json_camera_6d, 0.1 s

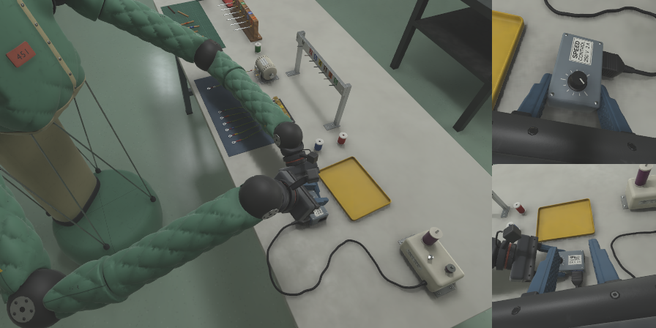R 173 73 817, 69 4 72, 50 70 -51, 39. L 190 114 1017, 31 95 7, -92 31 -23, 56. Camera 907, 0 -59 -81
{"right": {"position": [0.173, 0.073, 0.817], "rotation": [0.522, -0.718, -0.461, 0.503, 0.695, -0.513], "gripper": 0.039}, "left": {"position": [0.190, 0.114, 1.017], "rotation": [0.241, -0.011, -0.970, -0.921, 0.312, -0.232], "gripper": 0.056}}

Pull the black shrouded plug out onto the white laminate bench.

{"right": {"position": [0.177, 0.074, 0.820], "rotation": [0.522, -0.718, -0.461, 0.503, 0.695, -0.513], "gripper": 0.039}, "left": {"position": [0.191, 0.107, 1.009], "rotation": [0.243, -0.009, -0.970, -0.920, 0.314, -0.233], "gripper": 0.046}}
